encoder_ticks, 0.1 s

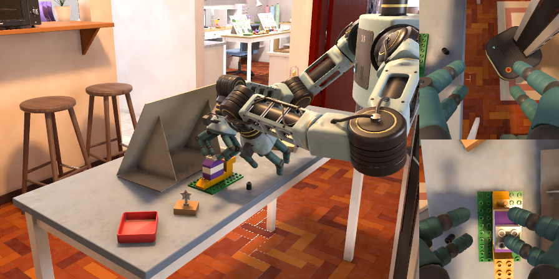R joints 43 8 -51 85 39 -88 82, 524 19 891, 18 28 -94, 86 -51 2, 38, tips 19 -27 111, 19 27 111, -19 25 110, -19 -28 112. L joints 34 61 -43 114 103 -87 10, 363 158 952, -32 -52 -79, -86 51 0, 58, tips 19 37 131, 19 -37 131, -19 -37 131, -19 37 131. Torso joints 735. Base. Camera 363 1147 1353, 15 -93 -33, -99 -15 -1
2537,2134,1473,3012,2487,1050,2982,38,19,-27,111,19,27,111,-19,25,110,-19,-28,112,2431,2741,1562,3342,3221,1059,2164,58,19,37,131,19,-37,131,-19,-37,131,-19,37,131,735,0,0,2048

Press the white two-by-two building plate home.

2532,2135,1472,3000,2487,1062,2975,38,19,-28,112,19,27,111,-19,28,112,-19,-28,112,2432,2739,1561,3339,3221,1058,2164,58,19,37,131,19,-37,131,-19,-37,131,-19,37,131,734,0,0,2048
